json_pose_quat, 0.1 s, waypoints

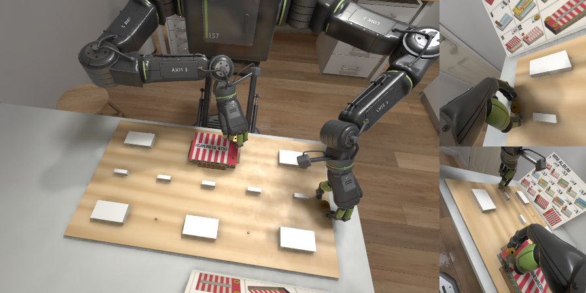R 366 65 58, -2 1 -100, 87 50 -1, 14, tips 15 33 123, 23 61 124, 5 64 124, -10 42 56, -22 42 51. L 539 340 28, 0 -1 -100, -86 -50 0, 40, tips 15 -19 124, 24 -74 125, 6 -74 125, -10 -40 66, -22 -39 60. Base. Camera 777 59 636, -54 -6 -84, -14 99 2
{"right": {"position": [0.366, 0.065, 0.058], "rotation": [0.009, -0.500, -0.866, 0.002], "gripper": 0.014, "thumb": [0.015, 0.033, 0.123], "index": [0.023, 0.061, 0.124], "middle": [0.005, 0.064, 0.124], "ring": [-0.010, 0.042, 0.056], "little": [-0.022, 0.042, 0.051]}, "left": {"position": [0.539, 0.340, 0.028], "rotation": [0.003, 0.867, -0.499, 0.002], "gripper": 0.040, "thumb": [0.015, -0.019, 0.124], "index": [0.024, -0.074, 0.125], "middle": [0.006, -0.074, 0.125], "ring": [-0.010, -0.040, 0.066], "little": [-0.022, -0.039, 0.060]}, "base": [0.000, 0.000, 0.000]}

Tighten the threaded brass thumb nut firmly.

{"right": {"position": [0.368, 0.066, 0.058], "rotation": [0.006, -0.777, -0.629, 0.004], "gripper": 0.000, "thumb": [0.017, 0.062, 0.110], "index": [0.021, 0.049, 0.120], "middle": [0.005, 0.047, 0.117], "ring": [-0.010, 0.044, 0.055], "little": [-0.021, 0.041, 0.052]}, "left": {"position": [0.540, 0.340, 0.028], "rotation": [0.007, 0.865, -0.503, 0.000], "index": [0.024, -0.075, 0.125], "little": [-0.021, -0.039, 0.060]}}
